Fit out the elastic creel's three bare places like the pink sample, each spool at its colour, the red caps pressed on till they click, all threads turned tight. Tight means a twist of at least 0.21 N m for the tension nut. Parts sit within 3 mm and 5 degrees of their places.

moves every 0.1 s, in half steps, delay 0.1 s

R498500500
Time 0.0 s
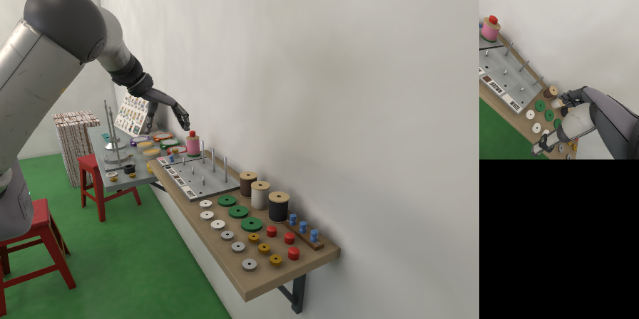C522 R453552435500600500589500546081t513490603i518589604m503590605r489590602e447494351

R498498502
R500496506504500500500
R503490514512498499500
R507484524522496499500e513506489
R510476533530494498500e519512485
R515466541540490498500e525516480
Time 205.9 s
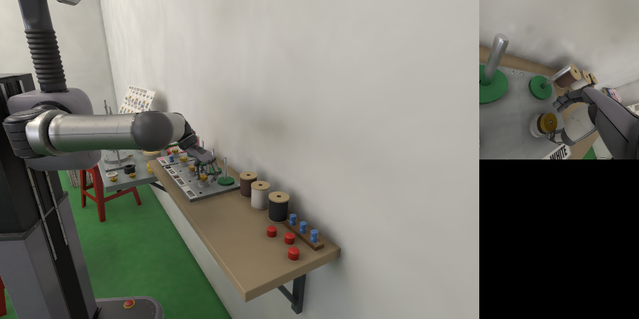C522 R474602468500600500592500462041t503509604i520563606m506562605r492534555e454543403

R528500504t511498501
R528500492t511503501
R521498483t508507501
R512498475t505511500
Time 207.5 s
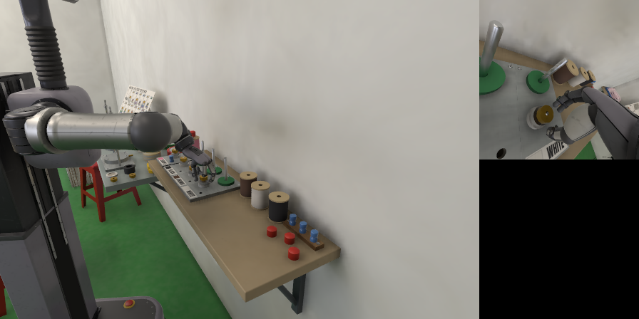C522 R471603464500600500592500461034t504516604i520563606m506562605r492534555e454543399

Rt508501501
hold
R504498508
R515498519
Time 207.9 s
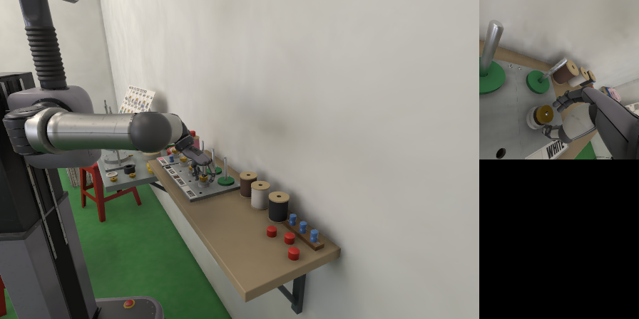C522 R471603464500600500592500462034t512516605i520563606m506562605r492534555e454543399

R524498527
R526498528
R528498524t503503500
R531498516t506507500
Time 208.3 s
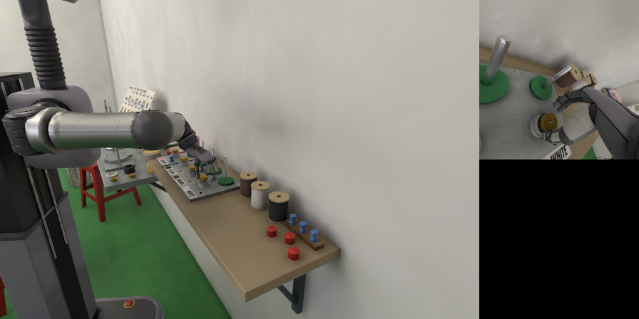C522 R475602468500600500592500462042t508508604i520563606m506562605r492534555e454543403

R532500504t507511500
R531500490t505514499
R525500478t502515498
R514500471t499513498e496504472
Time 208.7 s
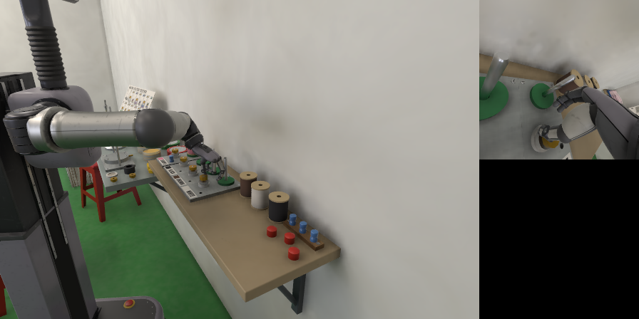C522 R479602469500600500592500462037t517513605i520563606m506562605r492534555e454542403

R500500470t496508499
R488500473
R481498481t497496501
R473500490t497493501
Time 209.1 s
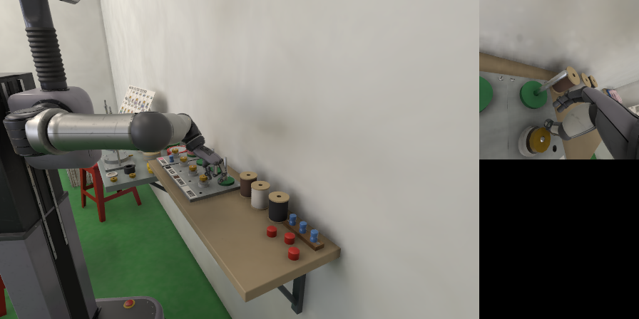C522 R479602464500600500592500462026t515524603i520563606m506562605r492534555e454543399

R472500500t497491501
R471500510t497490501
R473500522t498487501
R480500531t501485502
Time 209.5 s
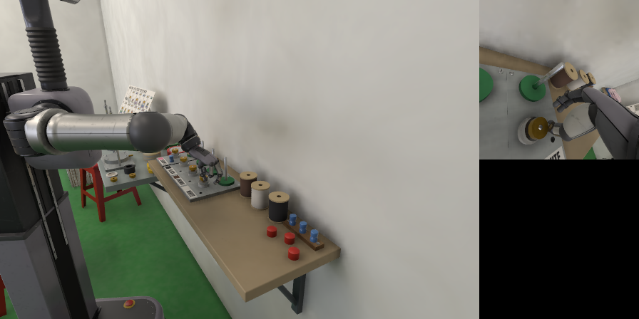C522 R476602463500600500592500461027t509523603i520563606m506562605r492534555e453542398

R492500535t503485502
R504500536t508487502
R518500529t511494501
R527500516t511500500e501506512
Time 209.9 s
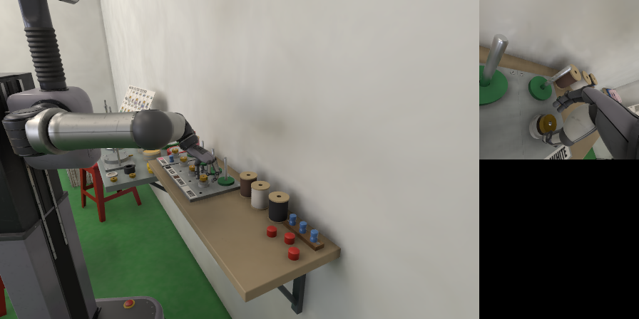C522 R475602467500600500592500462044t507506604i520563606m506562605r492534555e454542402

R528500504t508506500e502506502
R525500490t504508500e499506490
R519498483t500510500
R510500475t498509500
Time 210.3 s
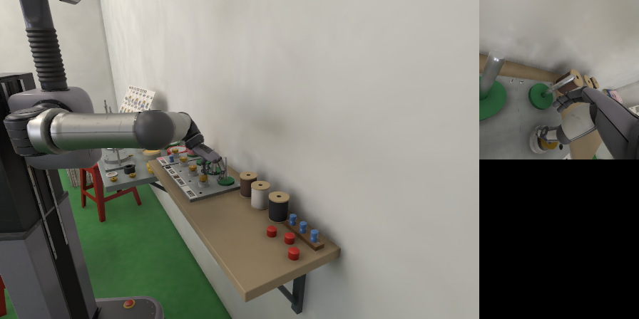C522 R479602468500600500592500462042t519508605i520563606m506562605r492534555e454543403

R500500472t497509500
R490500471t495508499
R480500475t491506499
R471502484t489502500
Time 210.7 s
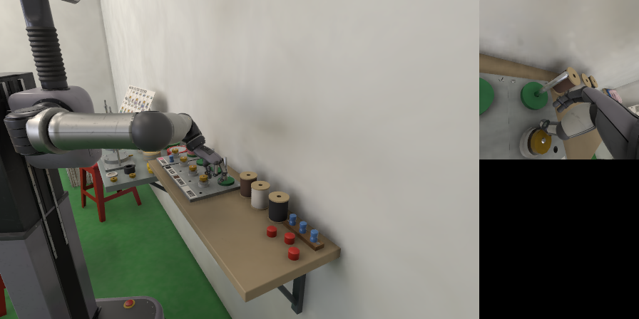C522 R480602464500600500592500461028t520522603i520563606m506562605r492534555e454543398

R468502498t490497501
R469502510t491494501
R473502522t494491501
R480502529t497488501
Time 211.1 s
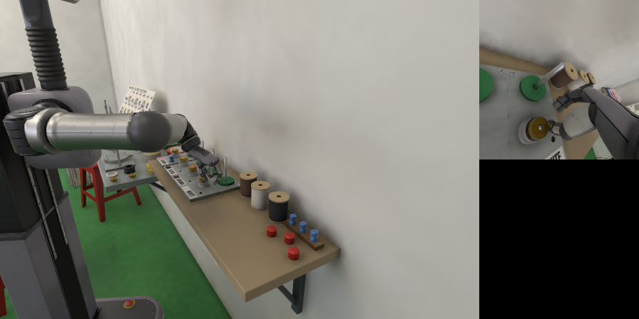C522 R476603463500600500592500461024t509526603i520563606m506562605r492534555e453542398

R490500533t501486502
R502500534t504486502
R508500532t507488502e503508520
R508500526t514489502
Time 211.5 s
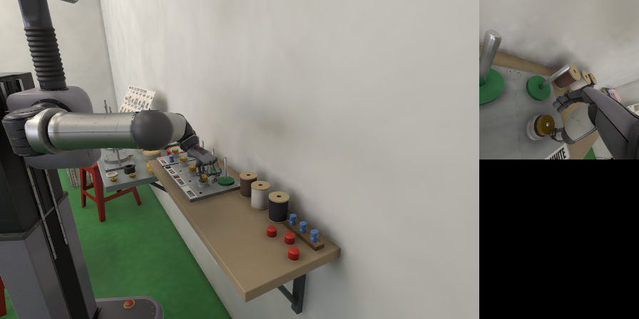C522 R475603466500600499592500462032t498518602i520563606m506562605r492534555e454542401

Rt518492502
Rt522495503
Rt521503502
Rt516508500
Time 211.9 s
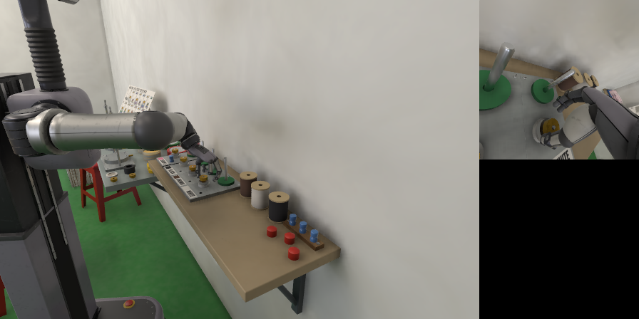C522 R476603469500600500592500462043t515507605i520563606m506562605r492534555e454543403

Rt506508500
Rt496506500
R496500500t492505500
R498500498t492503500
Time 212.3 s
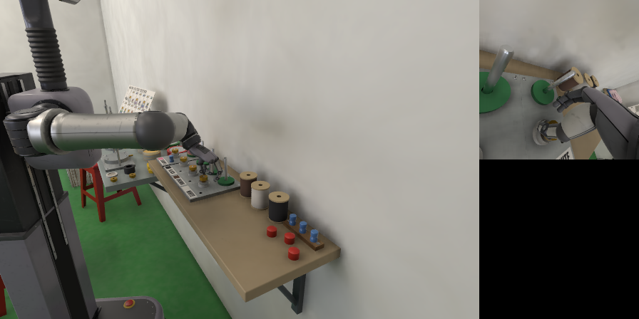C522 R476603469500600500592500462036t519514605i520563606m506562605r492534555e454543403

Rt493503499
Rt492503499
hold
Rt491504499
Rt490504499
R496500496t489504499
R492500504t489505499
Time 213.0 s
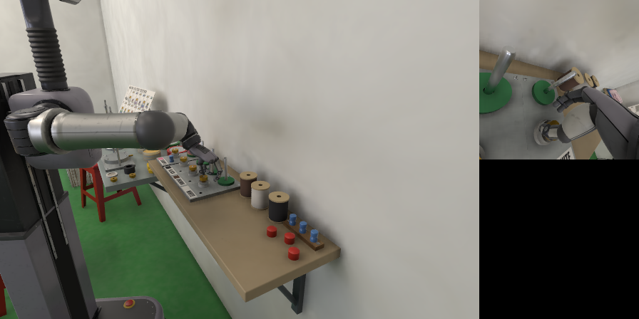C522 R476603469500600500592500461036t517514604i520563606m506562605r492534555e454543403

R485500511500498500500t488505499
R472498500500490500500
R463498486500478500500t490503499
R469498480498456500500t492501499
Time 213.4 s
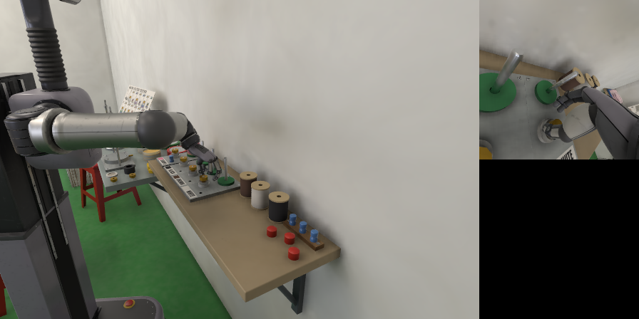C522 R474603470500600500593500462032t512518604i520563606m506562605r492534555e454543405

R481498483498436500500e488486439
R494498492500416500500t501499500e483488425
R498498500500402500500t506497501e479490413
R498498500500390500500t507497501
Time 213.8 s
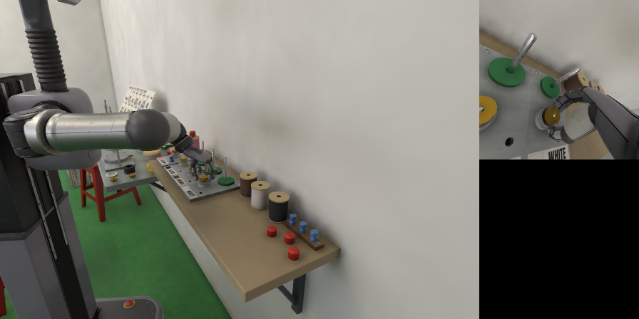C522 R471603468500600500600500498032t506519604i520563606m506562605r492534555e452541392

R496500500500384500500
R498500500500382500500t503499500e467490424
R498498502502386500500
R500498502502396500500
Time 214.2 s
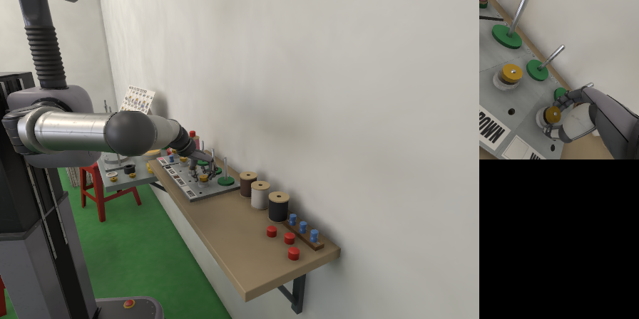C522 R470603467499600499581501558034t512516604i520563606m506562605r492534555e447539380

R500496502504408498500
R500496504502428498500
R502496504502448498500e496496494
hold
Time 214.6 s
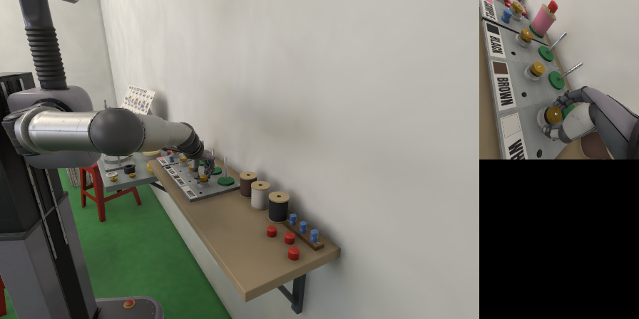C522 R471603467500600500544500590034t512516604i520563606m506562605r492534555e446536377

R500498502
hold
R498498502500498500500
hold
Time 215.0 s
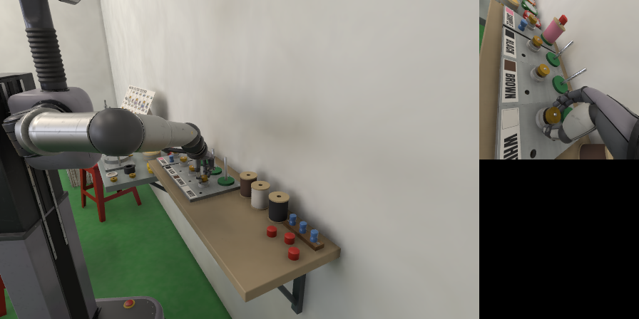C522 R471603468500600500536500593034t512516604i520563606m506562605r492534555e445536377

hold
hold
R498498504500504500500t500505500i500493499m500495500
R496498506500506500500
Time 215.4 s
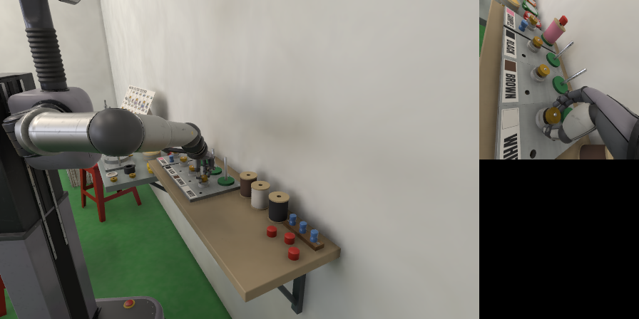C522 R471603468500600500536500593034t512516604i520563606m506562605r492534555e445537377

hold
Rt500504500i500495500m500495500
Rm500495500
Rt501500500i499500500m499500500
